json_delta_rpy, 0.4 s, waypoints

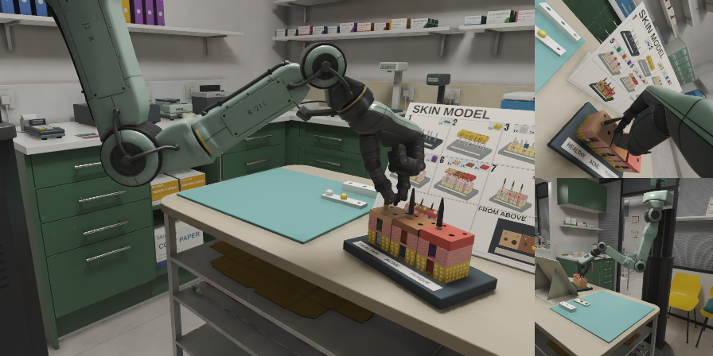R 446 -390 131, -8 -33 -94, 94 -35 4, 3, tips 20 39 148, 22 69 150, 8 54 76, -14 51 68. Base. Camera -218 -681 347, 71 65 -27, 67 -74 1

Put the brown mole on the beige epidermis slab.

{"arm": {"position": {"x": 0.0, "y": -0.2, "z": -11.1}, "rotation": {"roll": -0.2, "pitch": 0.0, "yaw": 0.0}, "grip": 0.00, "thumb": {"thumb_x": 1.7, "thumb_y": 10.9, "thumb_z": -3.0}, "index": {"index_x": 1.2, "index_y": -10.9, "index_z": -3.8}, "middle": {"middle_x": 0.0, "middle_y": 0.0, "middle_z": -0.2}, "ring": {"ring_x": 0.0, "ring_y": 0.0, "ring_z": -0.1}}, "base": {"forward": 0.0, "left": 0.1, "turn_left": 0.0}}
